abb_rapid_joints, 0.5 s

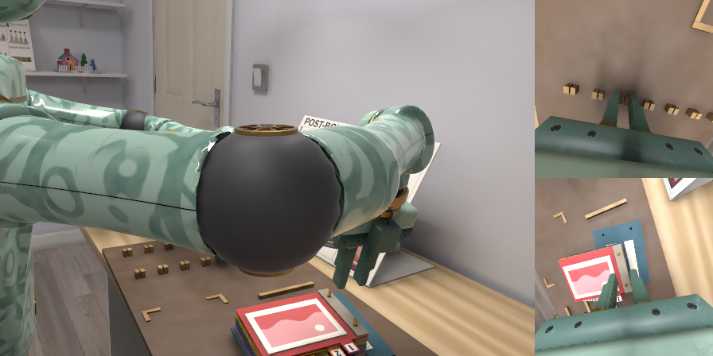R joints 112 65 -98 98 -103 95 -77, 528 -328 116, 4 27 -96, 98 -18 -1, 23. L joints 91 10 -86 88 -138 111 -52, 500 -11 25, 0 0 -100, -100 6 0, 17. Torso joints 221. Camera 111 -741 401, 53 81 -25, 84 -54 5
T_ROB_R: MoveAbsJ [111.9,65.3,-97.5,98.0,-103.4,95.0,-77.0], vmax, fine, tool0;
T_ROB_R: g_MoveTo 23.0;
T_ROB_L: MoveAbsJ [91.1,9.8,-86.1,88.1,-138.4,110.9,-51.8], vmax, fine, tool0;
T_ROB_L: g_MoveTo 16.9;
Set_torso [220.5];

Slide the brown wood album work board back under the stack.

T_ROB_R: MoveAbsJ [111.1,58.1,-95.6,101.2,-108.5,94.7,-45.4], vmax, fine, tool0;
T_ROB_R: g_MoveTo 97.5;
T_ROB_L: MoveAbsJ [90.8,19.4,-85.3,94.7,-138.1,111.1,-54.2], vmax, fine, tool0;
T_ROB_L: g_MoveTo 0.2;
Set_torso [219.0];
